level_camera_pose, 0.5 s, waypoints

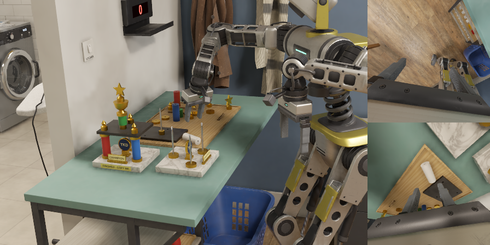R 3 678 1955, -18 94 29, -84 1 -54, 46. L 274 564 1386, 0 100 0, -26 0 96, 110. Base. Camera 793, -2 34 94, 100 5 0
R501669739482594529416501446046 L568641597500600500474500596110 B500500500

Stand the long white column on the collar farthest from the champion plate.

R500693738476593529424500435046
